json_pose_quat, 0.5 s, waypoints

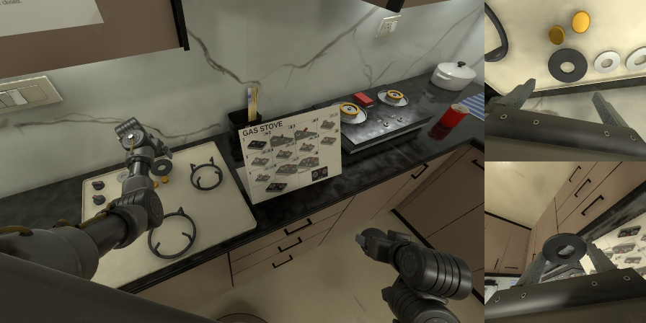R 422 -271 190, 56 0 -83, 0 100 0, 77. L 636 517 90, 34 6 -94, -18 98 0, 110. Base. Camera 125 19 770, 63 16 -76, 25 -97 0
{"right": {"position": [0.422, -0.271, 0.190], "rotation": [0.292, 0.001, 0.956, -0.002], "gripper": 0.077}, "left": {"position": [0.636, 0.517, 0.090], "rotation": [0.174, -0.088, 0.981, 0.015], "gripper": 0.110}, "base": [0.000, 0.000, 0.000]}

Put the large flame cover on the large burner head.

{"right": {"gripper": 0.072}, "left": {"position": [0.636, 0.516, 0.020], "rotation": [0.176, -0.088, 0.980, 0.016]}}
